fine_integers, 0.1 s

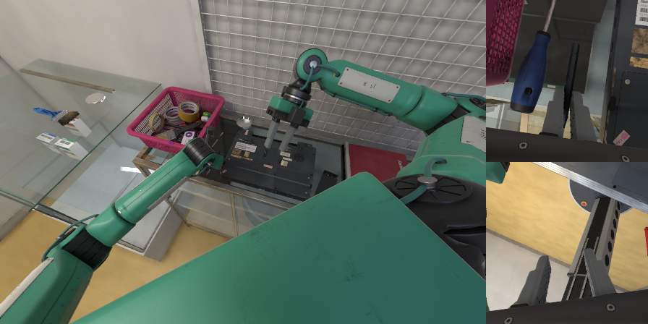R 387 -274 244, -30 51 -80, -33 -85 -42, 40. L 567 -122 32, 41 -23 -88, -70 -70 -14, 9. Camera 122 -37 644, 52 -26 -81, -45 -89 0
38736,-27435,24437,-25670,3435,5254,3986,56671,-12184,3240,27513,-11895,7489,856

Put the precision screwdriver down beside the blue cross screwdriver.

38565,-27354,24472,-25677,3427,5244,3986,56518,-12143,2486,27501,-11943,7520,0
